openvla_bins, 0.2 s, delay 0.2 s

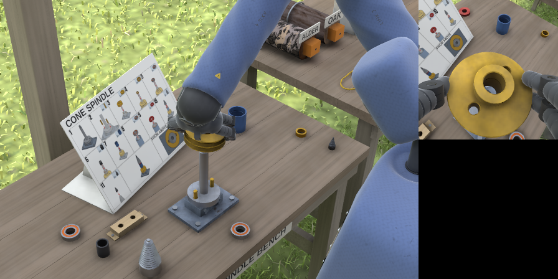R -14 -27 1653, 8 16 98, 99 6 -9, 93, tips 0 -57 176, 15 53 178, -15 62 178. Base. Camera 1297, 1 -78 -62

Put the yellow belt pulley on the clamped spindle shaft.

129 128 129 128 128 128 130 128 128 128 128 128 128 128 128 128 128 128 128
